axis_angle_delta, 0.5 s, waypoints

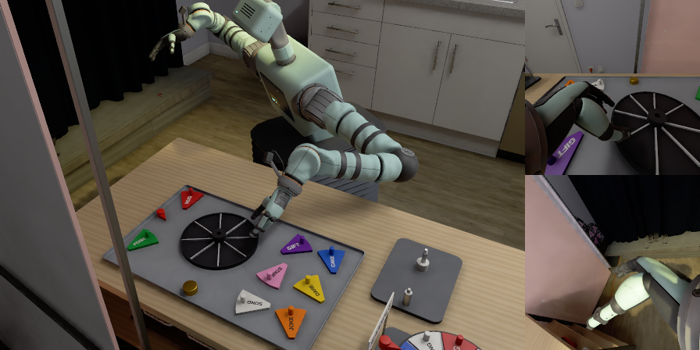R 470 -287 211, 61 68 -42, 58 -74 -34, 81, tips 13 -10 103, 18 89 104, 3 90 105. L 482 527 72, 57 -31 -76, -47 -88 1, 32, tips 13 -9 105, 12 -70 106, 5 -37 62. Base. Camera 824 1358 881, -33 -74 -59, -91 42 -2

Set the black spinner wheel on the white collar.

right position: 0.0 0.0 0.0
left position: 5.1 -3.8 -1.9; rotation: -0.44 -0.87 -0.22 6.1; gripper: 3.2; index: 0.0 0.0 0.0; middle: 0.0 0.0 -0.1
base: 0.0 0.0 0.0
